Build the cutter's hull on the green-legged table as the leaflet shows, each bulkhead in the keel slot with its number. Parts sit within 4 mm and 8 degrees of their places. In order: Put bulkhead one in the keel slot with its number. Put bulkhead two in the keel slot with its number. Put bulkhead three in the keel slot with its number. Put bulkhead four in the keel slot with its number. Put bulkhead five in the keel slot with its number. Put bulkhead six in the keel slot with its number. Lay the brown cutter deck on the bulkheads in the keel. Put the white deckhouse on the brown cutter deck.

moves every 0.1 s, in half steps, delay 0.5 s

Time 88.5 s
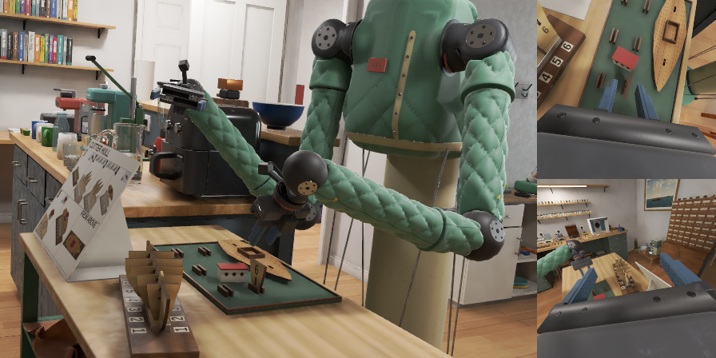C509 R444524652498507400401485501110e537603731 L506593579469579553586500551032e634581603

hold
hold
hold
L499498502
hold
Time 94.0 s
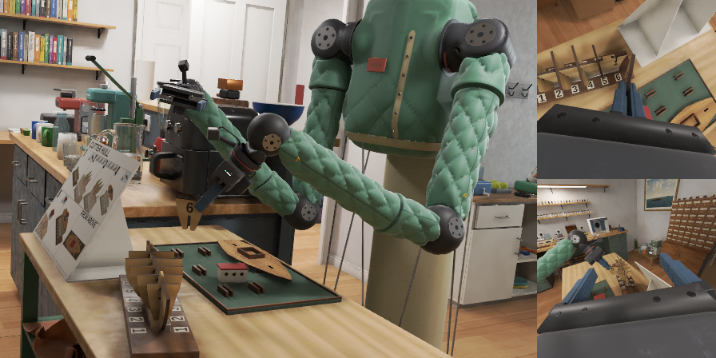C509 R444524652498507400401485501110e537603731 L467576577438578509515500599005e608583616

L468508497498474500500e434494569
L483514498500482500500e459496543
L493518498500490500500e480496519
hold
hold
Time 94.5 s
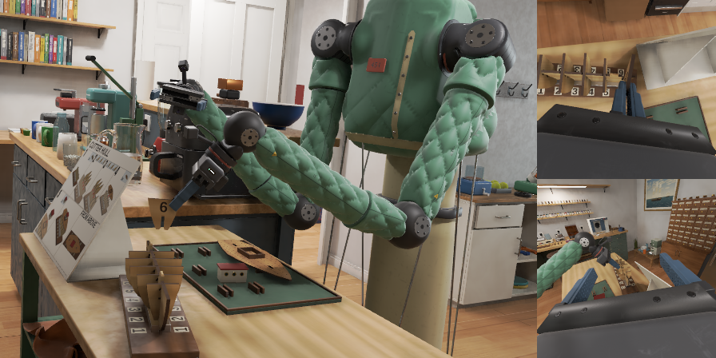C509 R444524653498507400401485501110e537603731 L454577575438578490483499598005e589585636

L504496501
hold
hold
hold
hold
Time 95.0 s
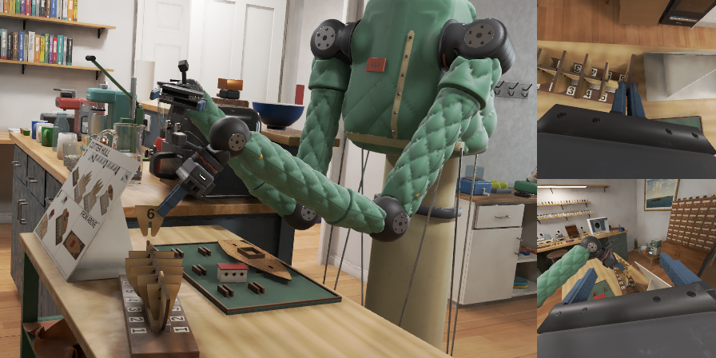C509 R444524652498507400401485501110e537603730 L450580575439578482472500596005e585586643

L504496499
hold
L504496499
hold
hold
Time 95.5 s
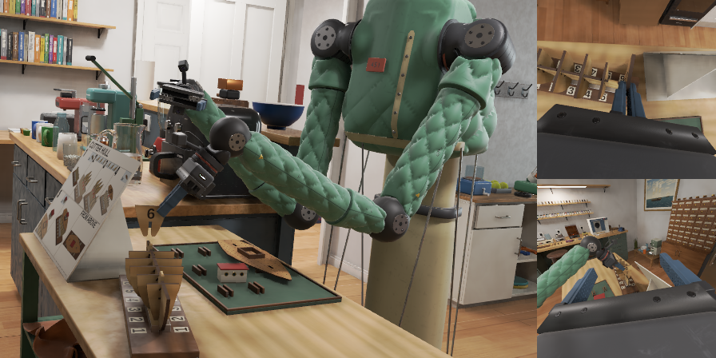C509 R444524653498507400401485501110e537603731 L450580575439578482472500596005e585586643

L502498501
L502500501
hold
L504498499
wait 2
L504506501
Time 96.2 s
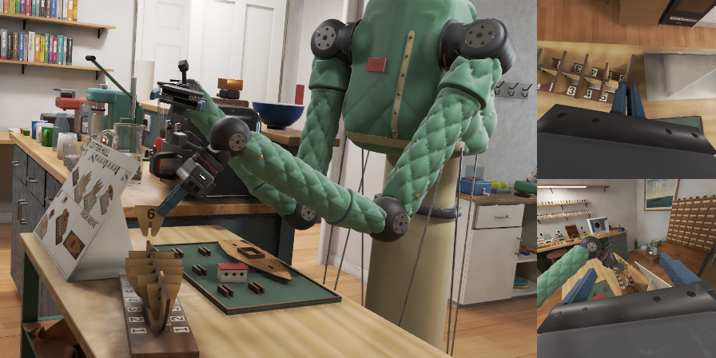C509 R444524653498507400401485501110e537603731 L450581575439578482472500596005e585586643

L504516501
L504524501
L502526501
L502528501
L504528499
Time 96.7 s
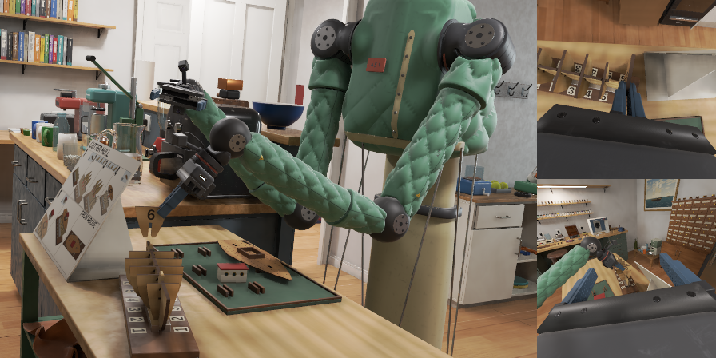C509 R444524653498507400401485501110e537603731 L450581575439578482472500596005e585586643

L504530499
L502532500e491500513
L502534501e482500529
L502534501e484500527
L502534500e494500510
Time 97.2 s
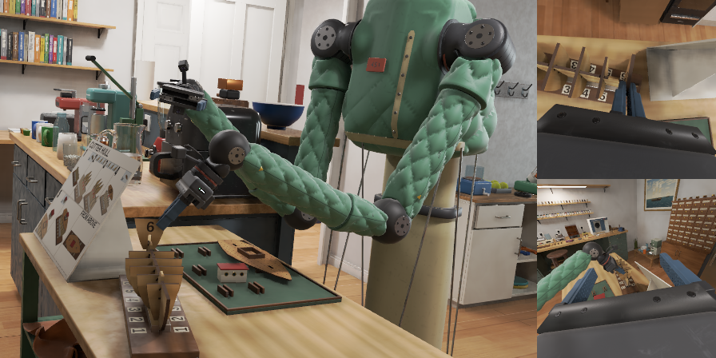C509 R444524653498507400401485501110e537603731 L451589575439578482472500596005e587588645

L504528499
L504518501
L502508501
L502502501
hold
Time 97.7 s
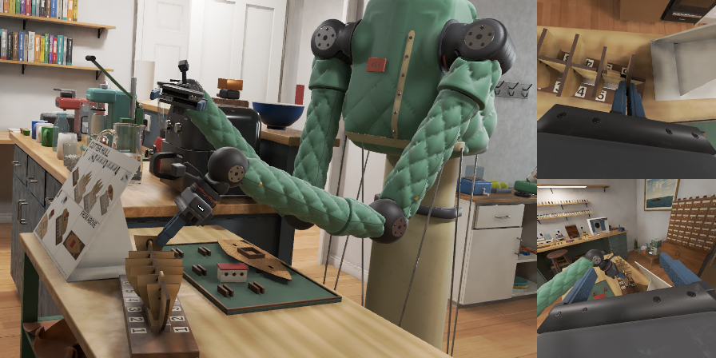C509 R444524653498507400401485501110e537603731 L451598575439578482472500596005e586589651

hold
L502500500501500498515
L502498500501500498517
hold
hold
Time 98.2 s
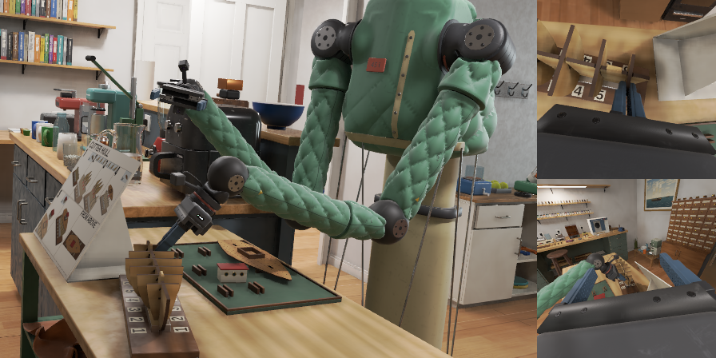C509 R444524653498507400401485501110e537603731 L451601575439577482472500596005e587590652

hold
hold
hold
L504482501
L505464503
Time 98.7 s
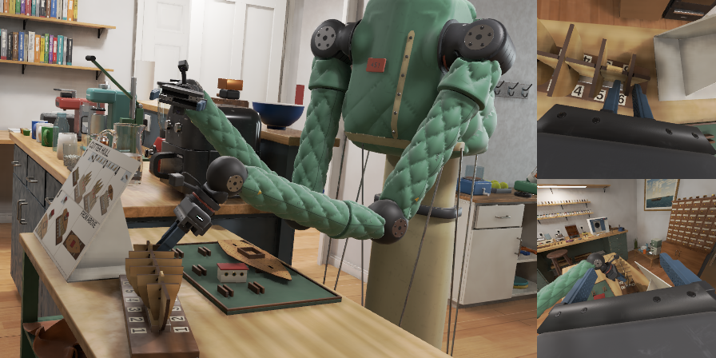C509 R444524652498507400401485501110e537603730 L450602575440578483472499596022e586589652

L509438510500504500500e490490484
L515428521500512498500
L528440539500522498500
L540466556501532496540
L546484565501536494540e532512486
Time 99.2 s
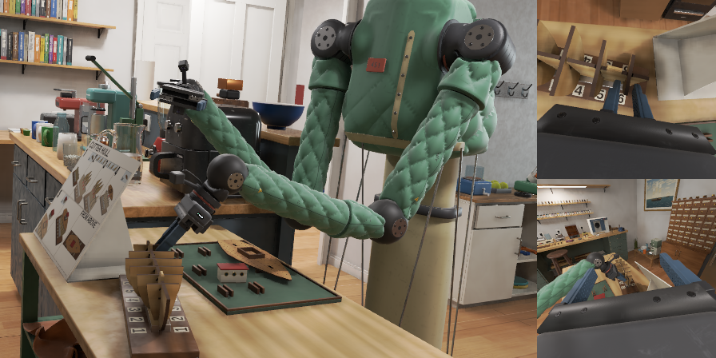C509 R444524653498507400401485501110e537603731 L451598575440578483472499596022e586589652

L547490567501538494540e533512484
L549498568501538494527e534512488
L549502566501538494500e533512490
L547502567501538494500e531510491
L551504568501540494500e533510490
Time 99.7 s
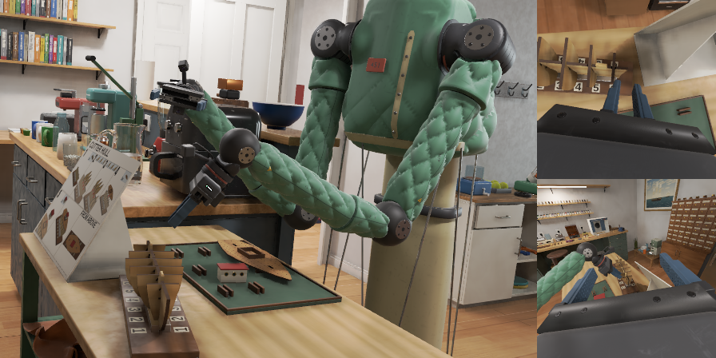C509 R444524653498507400401485501110e537603731 L458586586440580495492501600039e591591650

L549506566501538496500e531508491
L550508564501538494500e530508489
L551512566499538494500e531508491
L551514566499538494500e531508491
L550516564499538494500
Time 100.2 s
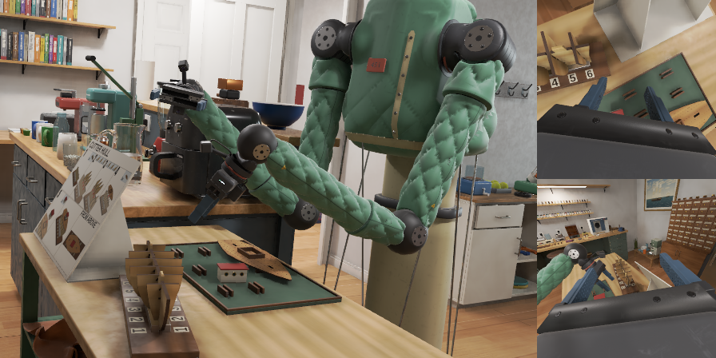C509 R444524653498507400401485501110e537603731 L470587604446583514526501597066e601595649

L550514564499538496500
L550518564497538497500
L550520564497538495500e533504484
L550524564497538495500e544496452
L549526558497536497500e552486426
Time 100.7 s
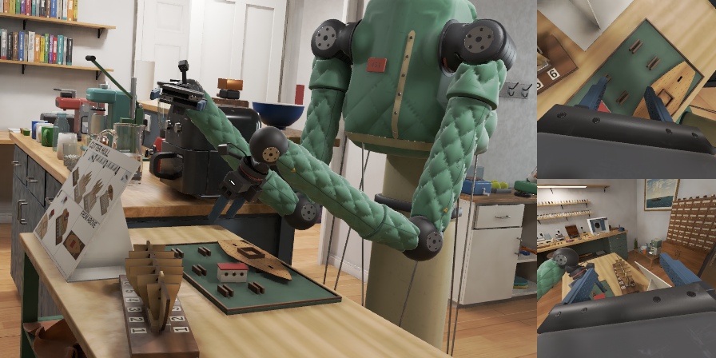C509 R444524653498507400401485501110e537603730 L482590621458586529557500582066e611598647

L545530549497530497500e548484425
L536530539500524498500e532490455
L523530525500516500500
L512526516500508500500
hold
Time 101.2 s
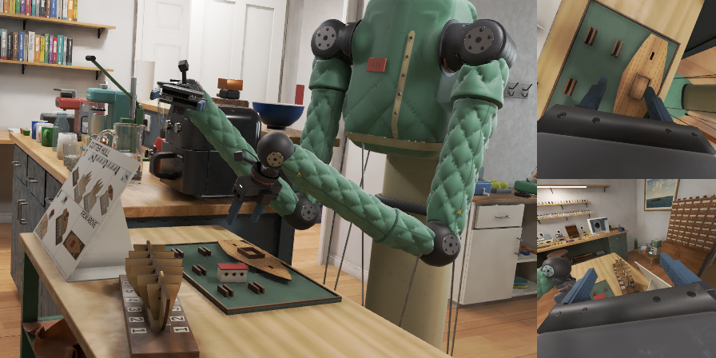C509 R444524653498507400401485501110e537603730 L495596637472588538581501559066e623598639

L502504501
hold
hold
hold
hold
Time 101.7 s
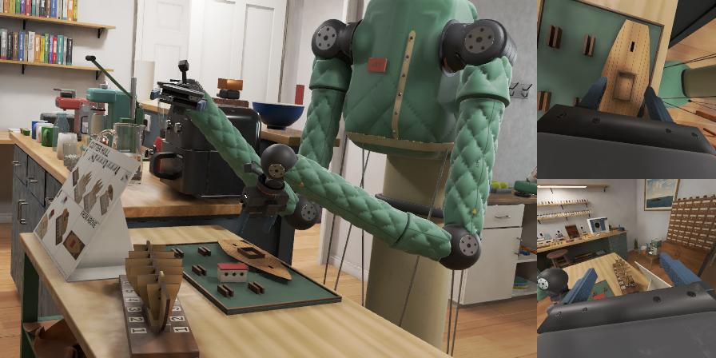C509 R444524653498507400401485501110e537603731 L499603643478589540587500549066e629598635

L502512501
L502528501
L504544501
L504550499
L504544499500502498500
L504532499
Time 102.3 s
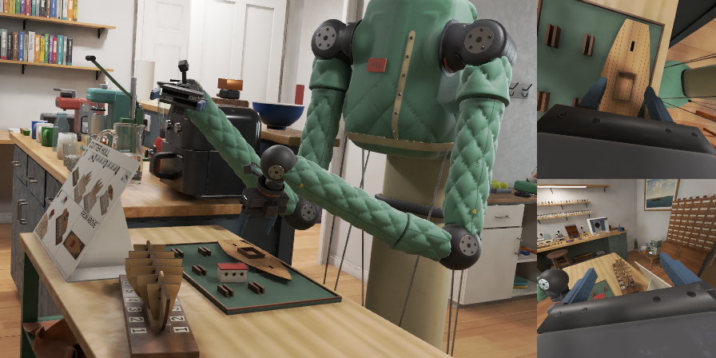C509 R444524653498507400401485501110e537603730 L499604643478589540587500549066e629598635

L502514500
hold
hold
L502498500500498500460
L502498500500498500460
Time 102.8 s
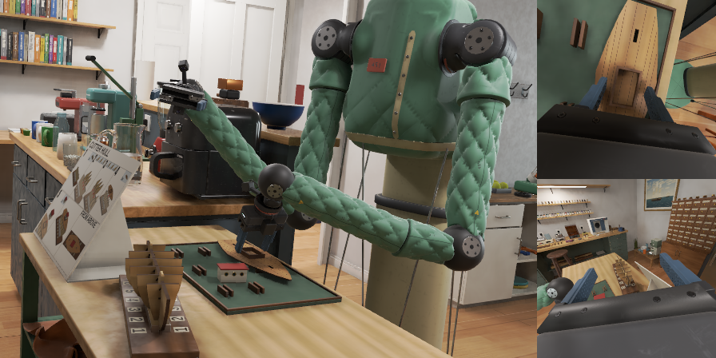C509 R444524653498507400401485501110e537603730 L500616643479589540588499548066e632599637

L502498500500500500460
L502498501500500500460
L502498501500500500490
L504498501500500500490
L504498501500500500490
hold
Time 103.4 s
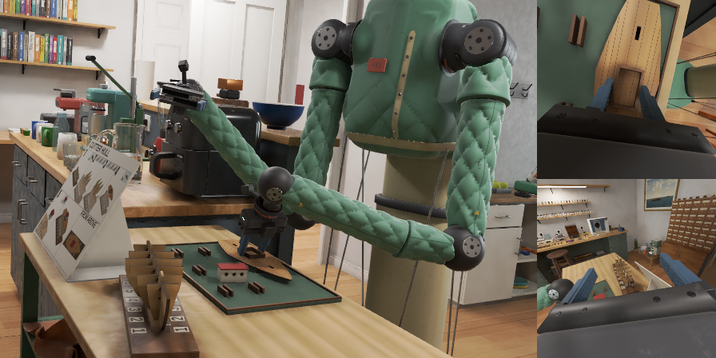C509 R444524653498507400401485501110e537603730 L499616643479589540587499548044e632599637

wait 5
L502500500
hold
hold
L502486500
L502472500
L500454502
L502446501
L502450501500500502500
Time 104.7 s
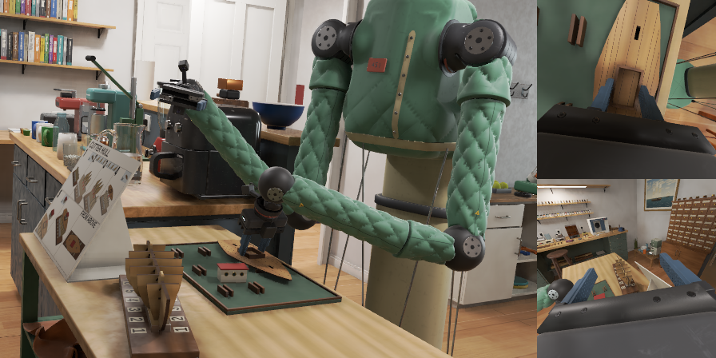C509 R444524653498507400401485501110e537603730 L500616643479589540587499549044e633599637

L502466501
L502482501e491494488
hold
hold
hold
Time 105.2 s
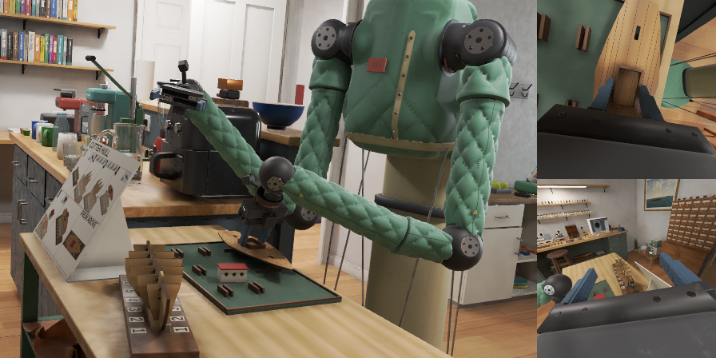C509 R444524652498507400401485501110e537603730 L500607643479589540587499549044e630598636

L500484490500502500500
L495466479e479484472
L488446460500502500500e475464430
L483434445500504500500e474444393
L478428425500506500500e468434384
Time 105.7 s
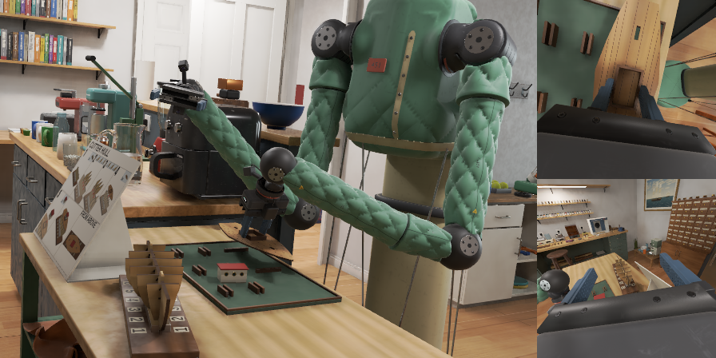C509 R444524652498507400401485501110e537603730 L500605643478589540587500549044e630598634

L476434415500506500500e468428391
L472444408500506502500e468426401
L470456400500506502500e465436424
L470476400500506500500e461450450
L467486399500506500500e457454459
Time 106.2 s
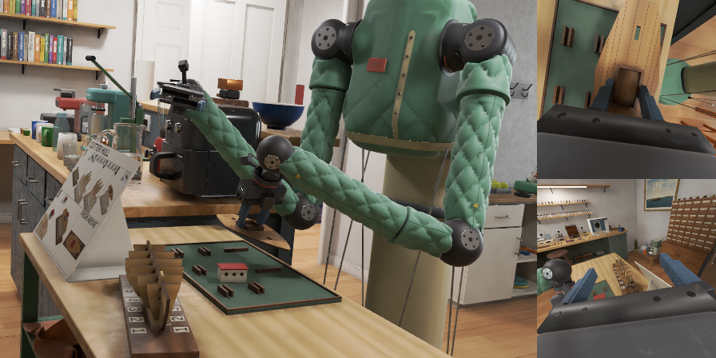C509 R444524653498507400401485501110e537603730 L496593633480589540589499546044e624588616

L465492395498506500500
L464494391498508500500
L466496393498508500500
L467496395498506500500
L467498397498506500500
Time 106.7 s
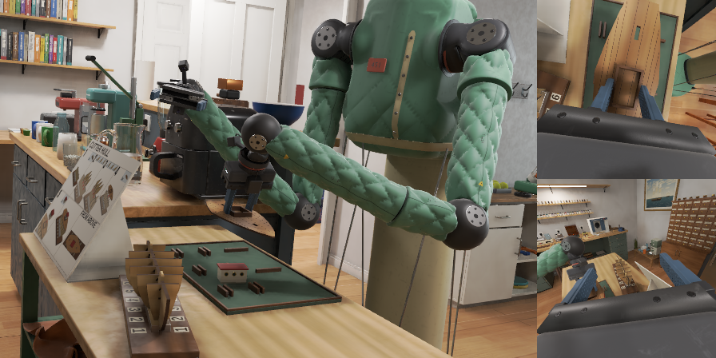C509 R444524652498507400401485501110e537603731 L488583608482589542591499541044e616573597

L467498395498506500500
L467500399498506500500
L469500398498506500500
L473502414498506500500
L477504429
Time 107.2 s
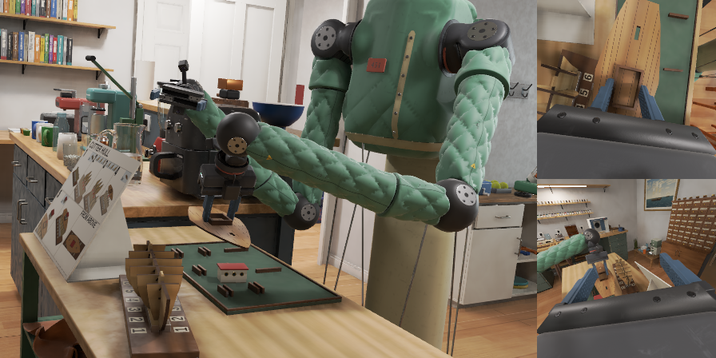C509 R444524652498507400401485501110e537603731 L478583579485589543594499535044e604559589

L487510454498504500500
L494514477
L501508494
hold
hold
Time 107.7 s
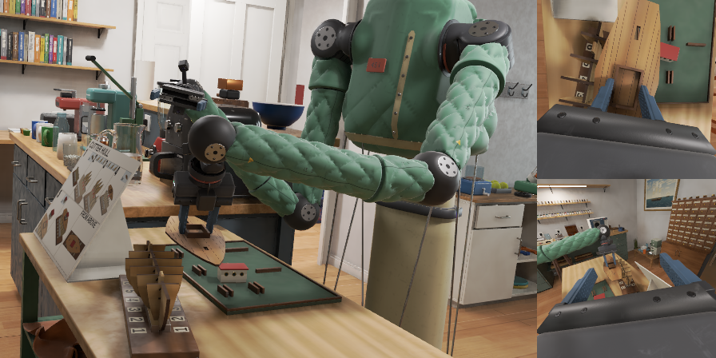C509 R444524652498507400401485501110e537603731 L470584554488589544596499529044e590545584

L502498501
hold
L500498502
L502500501
hold
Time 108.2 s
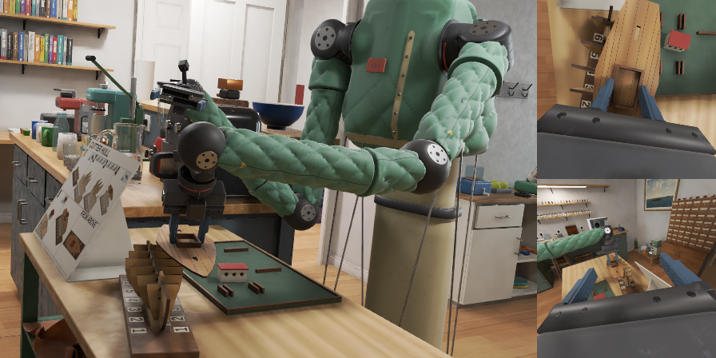C509 R444524652498507400401485501110e537603731 L468586549488589543596499528044e588543584

hold
hold
hold
hold
hold
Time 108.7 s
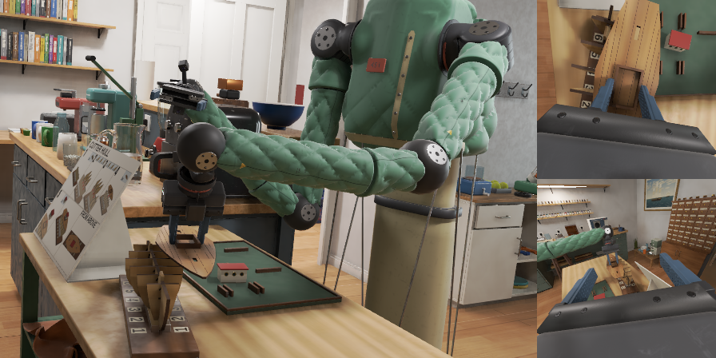C509 R444524652498507400401485501110e537603731 L468587549488589543596499528044e588543584

L503494503
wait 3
L485498497
L468500493
L450500489500500502500
L441502487
L450502489
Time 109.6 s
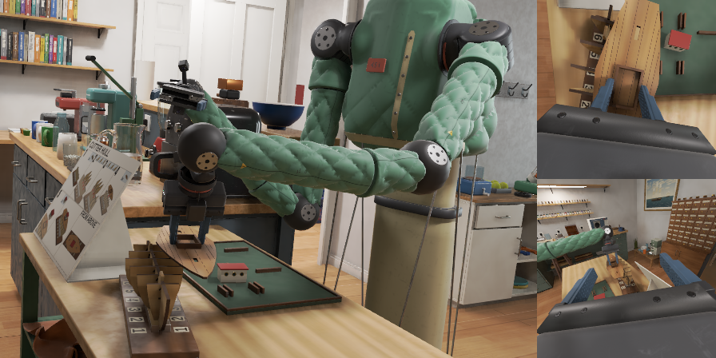C509 R444524652498507400401485501110e537603731 L468587549488589543596499528044e588543584

L470506497
L492510500
L502508501
L508508500
L506510501
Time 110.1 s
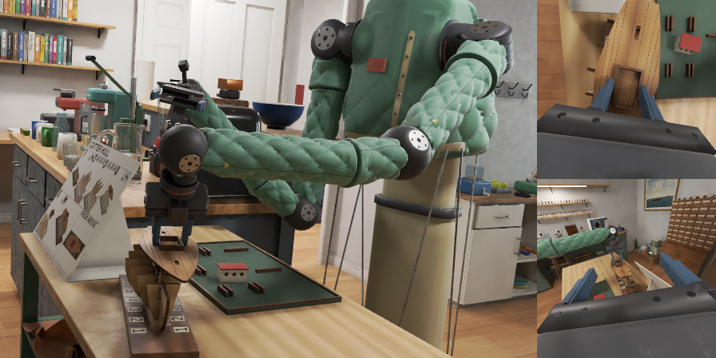C509 R444524652498507400401485501110e537603731 L457588546488589545596500528044e572532588

L503510503
L503508503
L505506503
L505504503
L505500503
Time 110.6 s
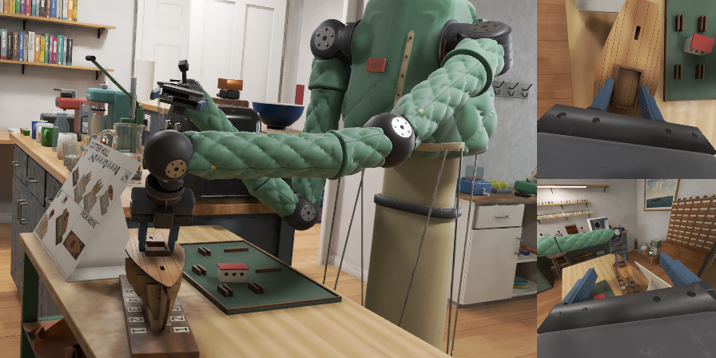C509 R444524652498507400401485501110e537603731 L455591545487589544596500528044e569531589

L505498503
hold
hold
hold
L505494503500500500515
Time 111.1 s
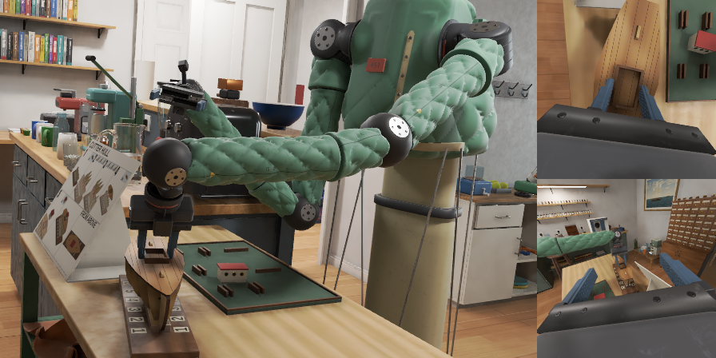C509 R444524653498507400401485501110e537603731 L454595545488589544596500528044e568531590

L505492505500500500516
hold
L505494503
hold
hold
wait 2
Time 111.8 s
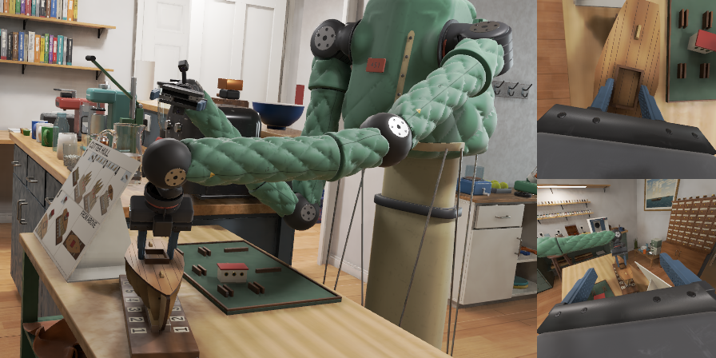C509 R444524652498507400401485501110e537603731 L454594545488589543596500528044e568531590

hold
L505480503
L507460504
L511436512502500501500e505482486
L520426524e520496481
L536436549505500503500
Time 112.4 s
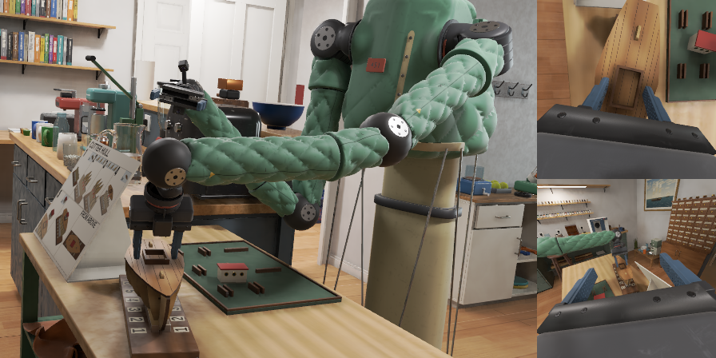C509 R444524653498507400401485501110e537603731 L454594545488589543596500528060e568531590

L554460578509500502526
L565486591511500502500
L567500597511500504500
L564514594511500504500
L561522590513500501500e559564523
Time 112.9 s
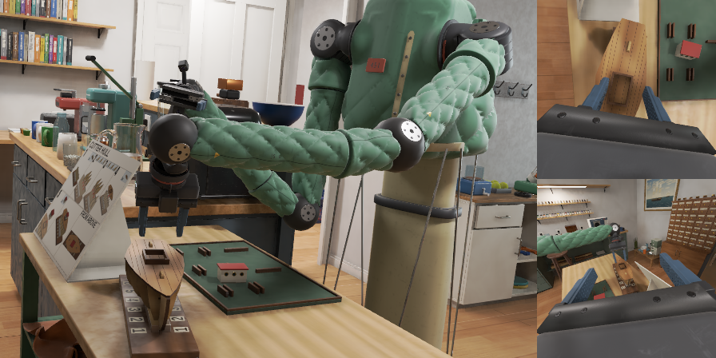C509 R444524652498507400401485501110e537603731 L458580551487589544596500528060e578536585

L561532590513500501500
L560542588511500502500
L557548585509500502500
L554552578509500502500
L544550563509500502500
